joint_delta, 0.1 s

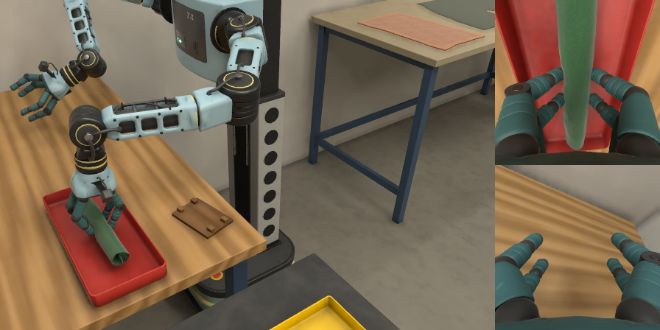R joints 115 23 -137 117 27 -77 -167, 583 -143 110, 90 -19 -39, -1 -91 42, 80, tips 19 -48 131, 19 48 131, -19 48 131, -19 -48 131. L joints 75 58 -74 74 80 -85 -165, 562 408 48, 10 0 -100, 99 1 10, 27, tips 19 21 131, 19 -22 132, -19 -21 132, -19 21 131. Torso joints 677. Base. Camera 706 1212 685, -46 -70 -55, -84 55 0

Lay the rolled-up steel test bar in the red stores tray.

R500501499502499499501501t500499500i500500500m500500500r500500500 L478497497498495525502485t500480492i500532486m500530486r500470487 B500500500
